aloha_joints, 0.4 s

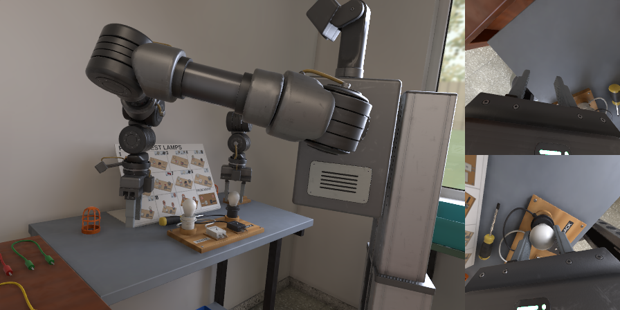R joints 105 38 -121 133 -66 -5 75, 391 -255 100, 1 1 -100, -96 -28 -1, 43. L joints 102 19 -114 98 -69 9 8, 531 159 116, 0 0 -100, 35 -94 0, 50. Torso joints 747. Base. Camera 62 834 403, 30 -95 -12, -95 -31 9
[1.786, 0.338, -1.985, 1.710, -1.205, 0.153, 0.142, 0.46, 1.840, 0.655, -2.104, 2.330, -1.153, -0.096, 1.317, 0.39, 0.747, 0.000, 0.000, 0.000]

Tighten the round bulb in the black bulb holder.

[1.788, 0.338, -1.984, 1.711, -1.207, 0.153, 0.144, 0.46, 1.843, 0.652, -2.109, 2.327, -1.152, -0.088, 2.260, 0.35, 0.746, 0.000, 0.000, 0.000]
